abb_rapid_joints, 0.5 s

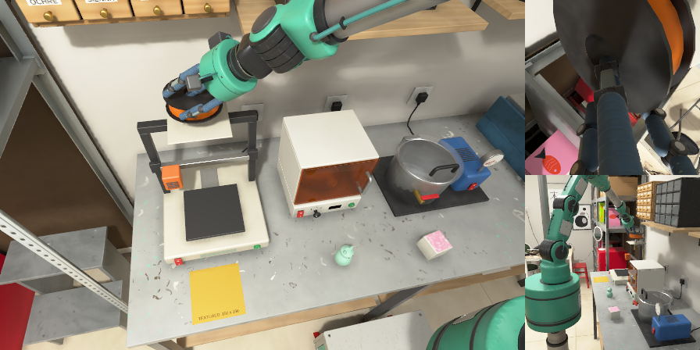R joints -41 23 5 99 66 13 -6, 682 658 458, 40 63 -66, -5 -71 -71, 52. Torso joints 255. Camera 119 601 910, 58 -15 -80, -20 -98 4
MoveAbsJ [-41.4,23.5,4.6,99.2,66.2,13.4,-6.2], vmax, fine, tool0;
g_MoveTo 52.1;
Set_torso [254.6];

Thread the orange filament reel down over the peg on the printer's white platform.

MoveAbsJ [-41.4,22.1,11.2,97.2,81.1,11.8,-22.1], vmax, fine, tool0;
g_MoveTo 13.8;
Set_torso [256.8];
